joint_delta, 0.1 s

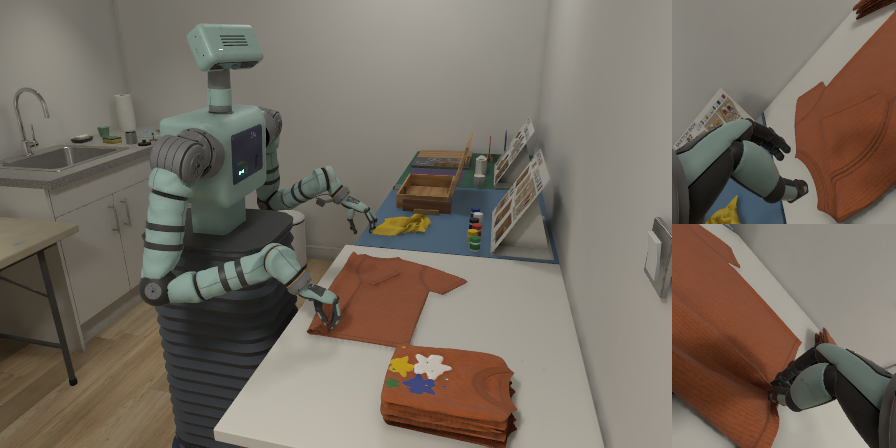R joints -9 20 -17 124 19 -76 46, 375 -221 27, 14 0 -99, 99 -1 14, 0, tips 13 33 105, 18 42 105, 5 40 105. L joints -10 19 -14 139 27 -91 48, 352 217 102, 18 0 -98, -98 1 -18, 38, tips 13 -14 104, 18 -65 105, 4 -64 105. Torso joints 306. Base. Camera 707 -1239 690, -27 90 -35, 96 28 -3

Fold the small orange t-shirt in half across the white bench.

R500500500500500500500531t500482500i500521500m499522500 L500500500500500500500499t500500500i500500499m500500500 B500500500
